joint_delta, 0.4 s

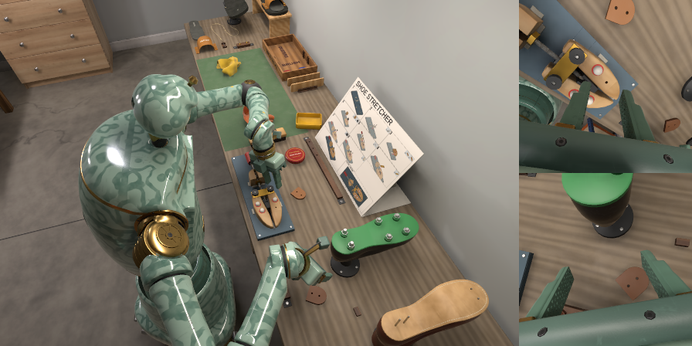R joints 68 75 -60 136 83 -74 -127, 474 -245 120, 50 29 -82, 50 -87 0, 84. L joints 90 29 -73 128 117 -119 -5, 408 52 139, 15 -17 -97, 62 -75 23, 36. Torso joints 229. Base. Camera 292 -664 1015, 7 66 -75, 99 -15 -4

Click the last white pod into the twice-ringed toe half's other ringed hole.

R499500499499498500500500 L387596628534372491067523 B500500500
